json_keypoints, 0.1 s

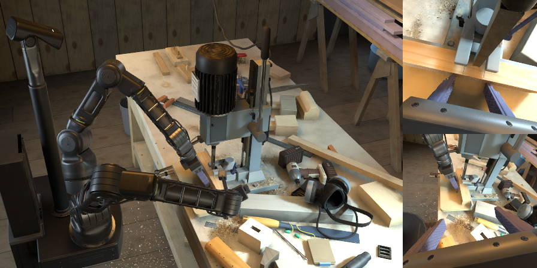R 511 -288 271, 32 72 -61, 91 -6 41, 110. L 543 52 77, 45 0 -90, 0 -100 0, 65. Camera 18 -1395 1357, 27 78 -57, 95 -32 1
{"right": {"points": [473.1, -374.2, 344.7, 451.9, -283.8, 244.6, 570.5, -291.2, 297.4]}, "left": {"points": [489.6, 51.3, 184.8, 543.1, 9.3, 77.2, 543.2, 94.0, 77.5]}}

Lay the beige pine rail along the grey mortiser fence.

{"right": {"points": [473.5, -374.2, 344.5, 452.4, -283.9, 244.4, 571.0, -291.3, 297.2]}, "left": {"points": [488.8, 52.2, 189.5, 543.1, -9.7, 82.2, 543.2, 115.0, 82.8]}}
